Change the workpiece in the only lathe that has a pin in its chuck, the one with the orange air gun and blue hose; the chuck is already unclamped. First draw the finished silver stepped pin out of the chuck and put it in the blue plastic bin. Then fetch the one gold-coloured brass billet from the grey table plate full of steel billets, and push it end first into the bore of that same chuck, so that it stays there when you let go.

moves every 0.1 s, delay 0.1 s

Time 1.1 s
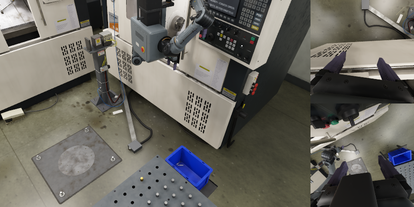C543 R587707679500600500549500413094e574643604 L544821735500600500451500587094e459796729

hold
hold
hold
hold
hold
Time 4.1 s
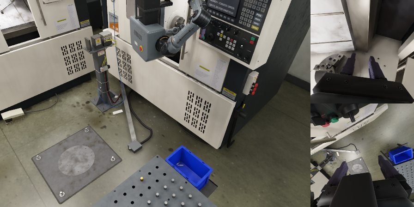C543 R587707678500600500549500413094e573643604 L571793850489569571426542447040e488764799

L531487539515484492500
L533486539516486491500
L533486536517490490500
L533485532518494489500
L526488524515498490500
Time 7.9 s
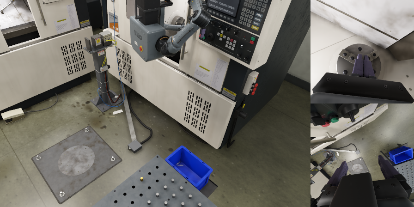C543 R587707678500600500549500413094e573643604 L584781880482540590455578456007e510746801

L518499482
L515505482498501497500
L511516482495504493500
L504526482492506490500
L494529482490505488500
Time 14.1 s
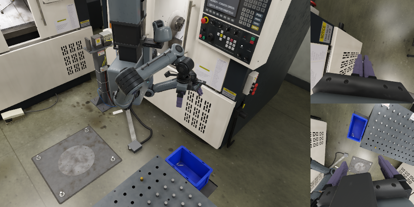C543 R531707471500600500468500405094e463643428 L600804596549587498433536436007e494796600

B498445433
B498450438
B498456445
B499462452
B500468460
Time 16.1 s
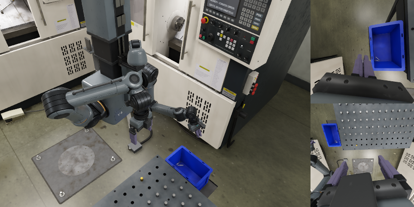C543 R487707419500600500439500421094e414643402 L578823509531594489416522450007e493795567

L469539488501492512500
L469539488501491512500
L469538488502491511500
L471536489502492510500
L474533490501493510500
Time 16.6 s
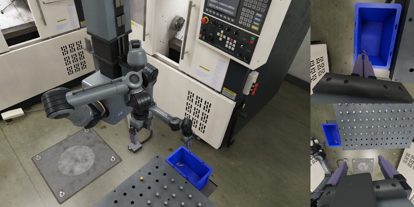C543 R487707419500600500439500421094e414643402 L563843504513599495422508438007e489795564

L479526491500495508500
L486517494500496505500
L493508498
hold
hold
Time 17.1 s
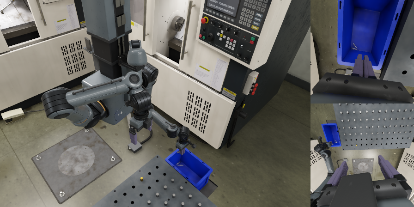C543 R487707419500600500439500421094e414643402 L555853500504600496427500432007e486795559

hold
hold
hold
L501500502
hold
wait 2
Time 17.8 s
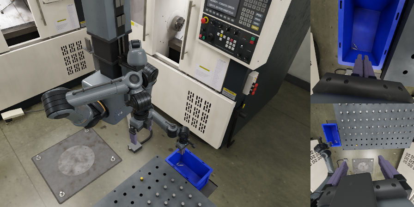C543 R487707419500600500439500421094e414643402 L555853501504600496426500432007e485795559

L505506494
L511513487501499501500
L518522479
L521531477500498500500
L515541482e506498467
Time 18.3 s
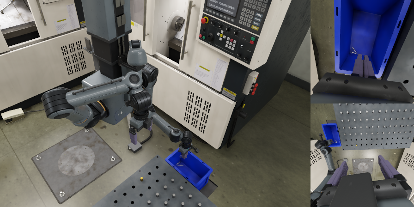C543 R487707419500600500439500421094e414643402 L562863493502600497428500431007e490796547

L508548490e503497473
L503551498
L500551499
L499549500
L500544501
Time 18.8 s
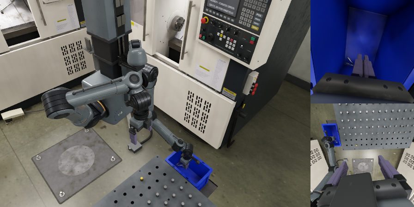C543 R487707419500600500439500421094e414643402 L564890490502600497428500431007e495794533

L500533501
L500522501
L500517501
L500514501
L501507500
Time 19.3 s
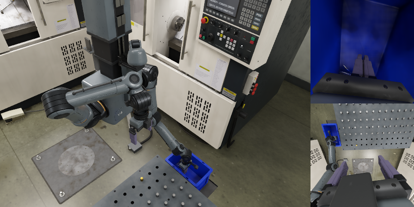C543 R487707419500600500439500421094e413643402 L564903490503600497428500431007e502792529

hold
hold
L500500500500500500538
hold
hold
hold
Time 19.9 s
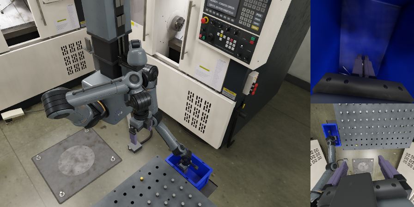C543 R487707419500600500439500421094e414643402 L564904491503600497428500431022e503792529

hold
hold
hold
hold
hold
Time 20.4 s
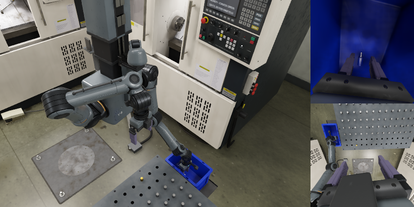C543 R487707419500600500439500421094e413643402 L564904490503600497428500431045e503792529

L500490500e492503507
L500478500
L499466501
L499457499
L499451499
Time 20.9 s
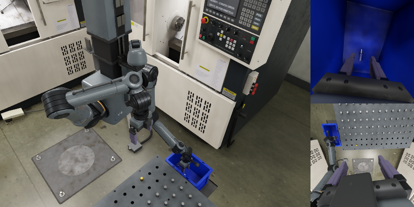C543 R487707419500600500439500421094e414643402 L564890490503600496428500431045e494794534

L500449500e489504521
L500448501
L500449501
L499449499500500500500
L497449498
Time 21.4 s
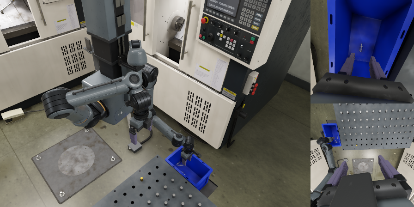C543 R487707419500600500439500421094e413643402 L564861490504600496428500431045e492796546

L488452494498501499500
L478458489496503498500
L465472484494505497500
L459486479492506495500
L454496477491506495500
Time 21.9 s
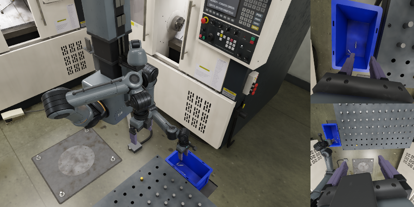C543 R487707419500600500439500421094e413643402 L548843482510598485423498436045e490796558

L453501476491506495500
L454503476491506494500
L453503476490507494500
L453502477490507494500e455490502
L453502477491506494500e457488501
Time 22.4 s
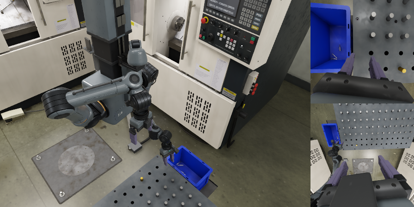C543 R487707419500600500439500421094e414643402 L525844470517593468416497446045e471793562

L454502476491506494500e465488505
L454503477491506494500e473489509
L453502477491506494500e479490510
L453502477490507494500e484491509
L455502477490507495500e487493507
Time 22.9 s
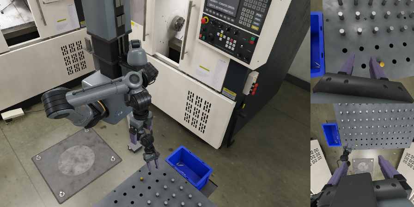C543 R487707419500600500439500421094e414643402 L499845457523584451410499456045e457787566

L458502480492506495500e491495504
L467501484493504496500
L478501489495503497500
L489500495
L497500498
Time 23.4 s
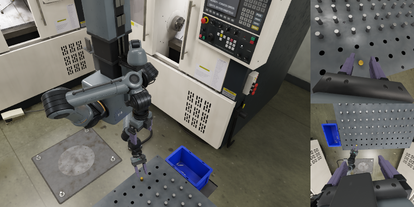C543 R487707419500600500439500421094e414643402 L484846450524577440407501463045e453785567

hold
hold
L501510500
L501519499
L501523499
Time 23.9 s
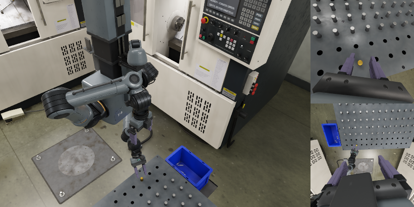C543 R487707419500600500439500421094e414643402 L484850449524577441407500463045e454786566

L501524499e501502495
L501521499e495499494
L500516500e495498495
L499509501e498499498
hold
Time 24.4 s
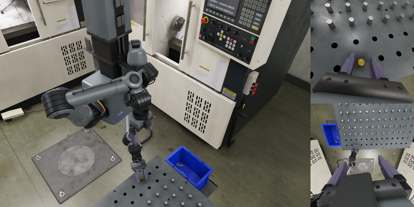C543 R487707419500600500439500421094e414643402 L484859449524577440407500463045e453786563

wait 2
L500500500500500500460
L500500500500500500460
L500500500500500500460
hold
L501500500500500500465
hold
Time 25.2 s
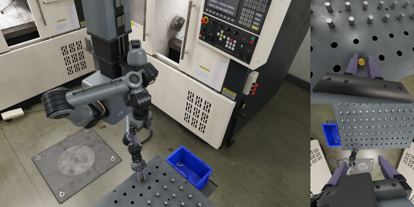C543 R487707419500600500439500421094e414643402 L484860449524577440407500463019e453786563

L500499500
L500491500
L500482499
L500475499
L501470501
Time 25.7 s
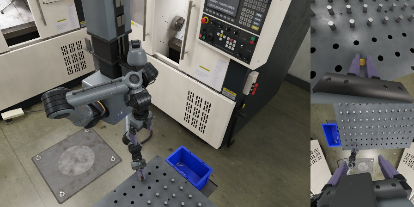C543 R487707419500600500439500421094e414643402 L484853449524577440407500463018e451785564

L510465508502501496500e497497509
L522464516504501492500
L534472525506501488500
L541482531508500485500
L545486534509500483500e512503514
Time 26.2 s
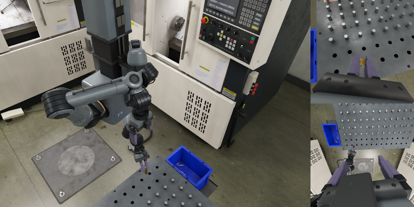C543 R487707419500600500439500421094e413643402 L498837459536577447408519465018e451784570

L547487534509501483500
L548487534509501483500
L546487534508500483500
L545486534508500482500
L545486534509501482500e519501518
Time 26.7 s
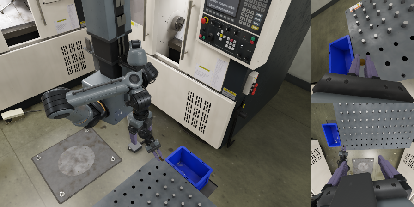C543 R487707419500600500439500421094e413643402 L520831476556570457417548471018e459784579

L546486534509501483500e522501519
L546485533509501483500e521500519
L545485533509500483500e521498520
L544485533508500483500
L544485533508501483500
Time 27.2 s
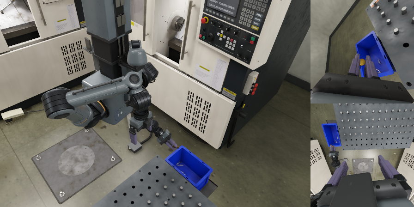C543 R487707419500600500439500421094e413643402 L545823495576555466437576483018e471784590

L544485534509501484500
L544484533509501484500
L543484532508500483500e528490522
L541485532508500483500
L539486530508501485500
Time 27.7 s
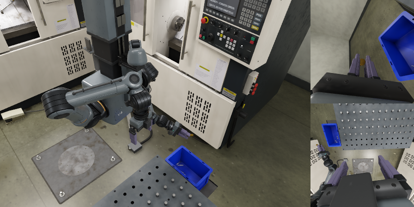C543 R487707419500600500439500421094e413643402 L569814513590534472464593498018e485778603

L530489523506501489500
L521493516504500492500
L510496508502500495500
hold
hold
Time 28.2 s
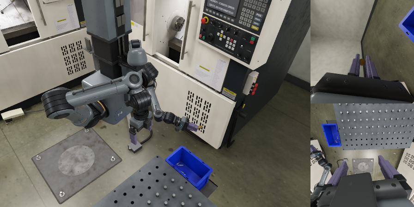C543 R487707419500600500439500421094e413643402 L581810522594521474480598506018e491775607

L500500500
B500501501
B500505506
B500513515
B499522525
B499531536
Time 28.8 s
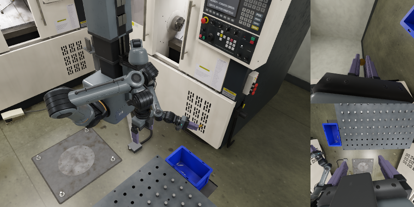C543 R492707423500600500442500419094e421643405 L583810529595521477479598505018e490775613

B498538546
B498546554
B497552561
B496557568
B495561573
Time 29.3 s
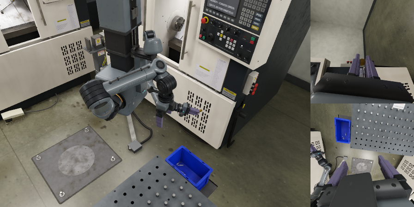C543 R521707455500600500459500409094e457643424 L589810576598521496479598501018e480775642

B495564576
B495566578
B495566578
B495565577
B495562574
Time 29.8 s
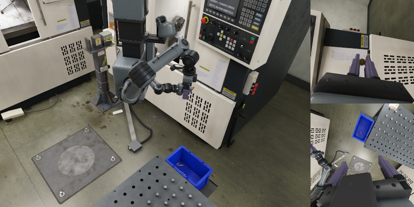C543 R550707510500600500487500401094e499643463 L580810646595521524479598495018e457775678

B496559571
B497555565
B497549558
B497542550
B498535542
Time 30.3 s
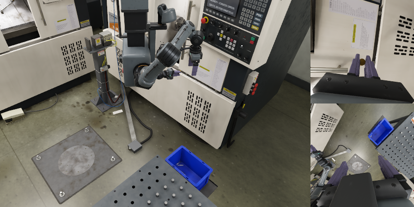C543 R562707566500600500514500401094e522643501 L555810705585521548481598490018e431775700

B499527532
B500518522
L501500498500499500500 B500508511
B502505504
B507510504
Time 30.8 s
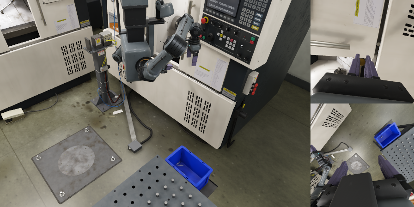C543 R562707581500600500521500402094e528643514 L545810719581521555482598488018e422775706

B514521508
B521532513
B526540516
B530547519
B532551521
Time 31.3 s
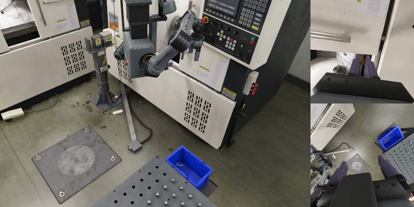C543 R570707602500600500525500403094e540643537 L547810739578521559483598488018e425775723

B534554522
B534554522
B533551521
B530547520
B526540517
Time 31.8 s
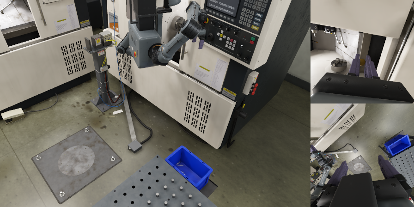C543 R582707646500600500534500406094e557643575 L547810781573521565484598486018e427775751

B520532513
B514523509
B508513506
hold
hold
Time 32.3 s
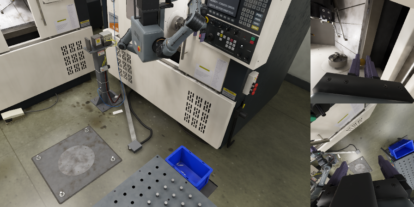C543 R585707662500600500537500407094e562643590 L546810796571521568484598486018e426775762

hold
hold
hold
L505499508499499502500
L511498518497498503500
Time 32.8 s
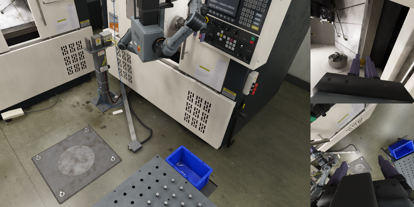C543 R585707662500600500537500407094e562643590 L546810795570522568484598485018e427776762

L517497528496498505500
L520497535495497507500
L523495539494496507500
L524494540494495508500e527503524
L524494540494495508500
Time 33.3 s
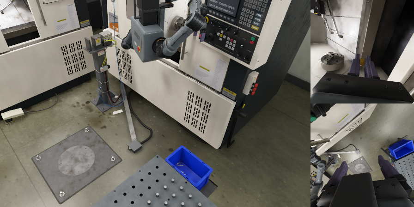C543 R585707662500600500537500407094e562643590 L556808813563536569475593475018e439778772

L524493540494495508500
L523493540495494508500
L522492539496494508500e536504513
L522491538496494508500e539503512
L522490538496493509500e543502512
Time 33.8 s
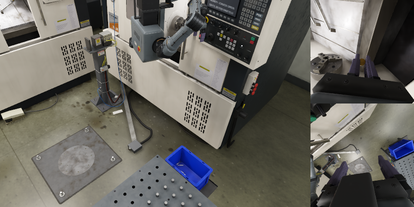C543 R585707662500600500537500407094e562643590 L569805835548551571464586463018e458780780

L522490536497492509500e546498514
L522489535498492509500e547492516
L521487535500492509500e547485519
L520485534501491509500e546479521
L518484531502490509500e545474522
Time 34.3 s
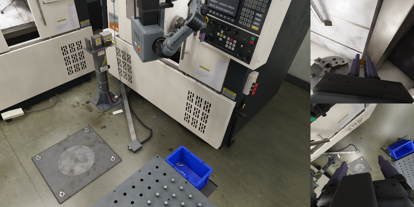C543 R585707662500600500537500407094e562643590 L581799855527560575456577454018e484774790

L517483527502490509500e543472520
L514482523504490509500
L511482519505490509500
L509483515506490508500
L508483512507491507500
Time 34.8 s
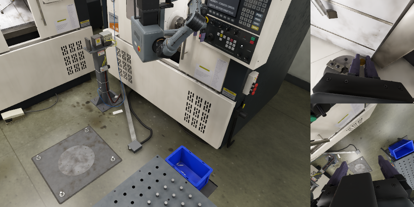C543 R585707662500600500537500407094e562643590 L589790868501558582453573450018e505759797

L506483508507492507500
L504483507507492507500
L500485508507493506500
L496488510506495504500
L491494511503497502500
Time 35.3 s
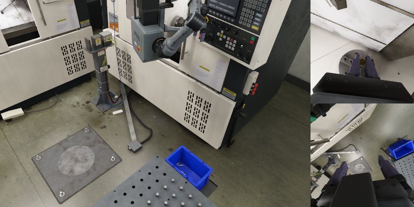C543 R586707662500600500537500407094e562643590 L591781873483545587451573452018e517749797

L491498510501499501500
L494500506
hold
hold
hold
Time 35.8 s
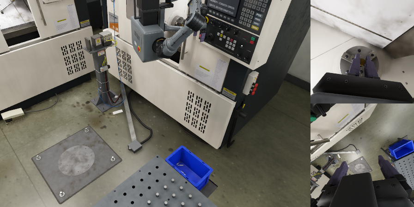C543 R585707662500600500537500407094e562643590 L587780877481544588451573453018e515748798

hold
L500500499
hold
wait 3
L499500502
L497500504
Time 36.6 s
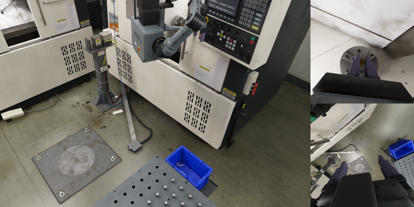C543 R585707662500600500537500407094e562643590 L587780877481544588451573453018e515748798

L496500504
L496500504
L497500504
L497500504
L496500504
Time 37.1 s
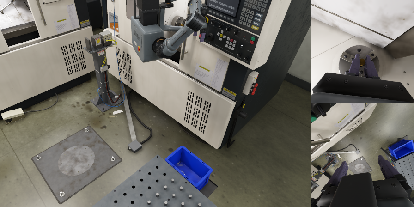C543 R585707662500600500537500407094e562643590 L585780879481544588451573453018e514749799

L496500504
L497499504
L497499503
L497500503
L496500504
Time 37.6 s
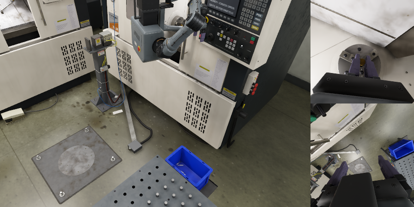C543 R585707662500600500537500407094e562643590 L583780881481544588451573453018e512749800

L496500504
L497500504
L497500503
L496499503
L496499504
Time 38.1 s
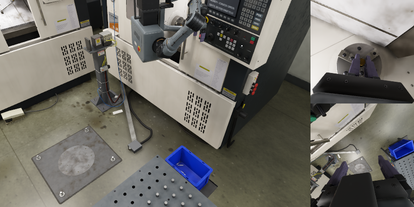C543 R585707662500600500537500407094e562643590 L582781883481544588451573453018e511749801

L496500504
hold
L497500504
hold
L499500501
hold
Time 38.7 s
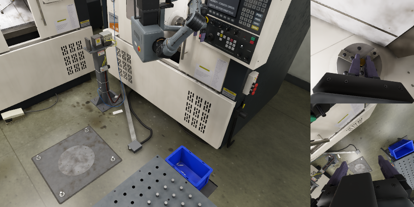C543 R586707662500600500537500407094e562643590 L582781883481544588451573453018e511749801

hold
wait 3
L499500501500500500522
hold
hold
L499500501
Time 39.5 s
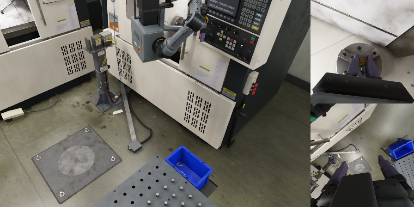C543 R585707662500600500537500407094e562643590 L581780883481544588451573453038e511749801

hold
hold
L503500497
L508500491
L513500486500499500500
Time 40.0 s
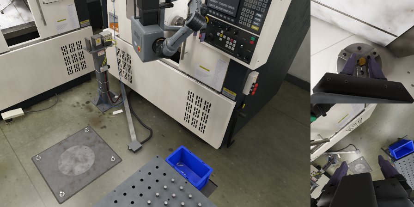C543 R585707662500600500537500407094e562643590 L583781880481544588451573453040e512749800

L515500484
L516503483498502499500
L513510483495505497500
L508517483492507494500
L501521486491510492500
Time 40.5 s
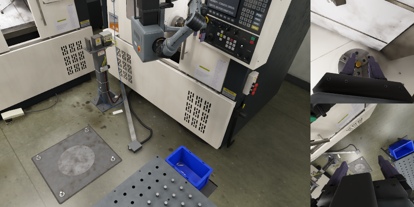C543 R585707662500600500537500407094e562643590 L590785872488551585452572450040e513753797

L494521487491511491500
L489521484492512490500
L486521478493513489500
L482521471495513489500
L479519466497512489500e446533478
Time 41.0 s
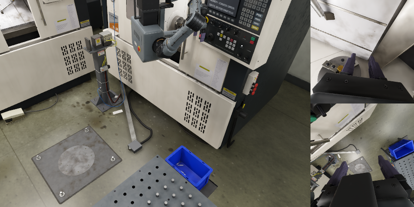C543 R585707662500600500537500407094e562643590 L584796861518562577454574451040e490772791

L477517463499511489500
L475515461501510489500
L475513459502509489500
L476511458503509490500e447504483
L476510458504508491500e449496489
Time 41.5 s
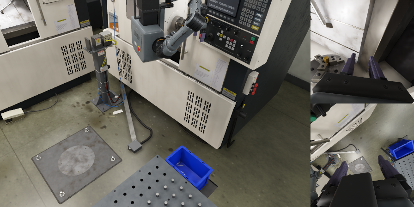C543 R585707662500600500537500407094e562643590 L569804837546552571463585462040e460781779

L475510458505507491500
L475509458505506491500
L476508458505506492500
L477507460506506492500
L480505467505504493500e475495485
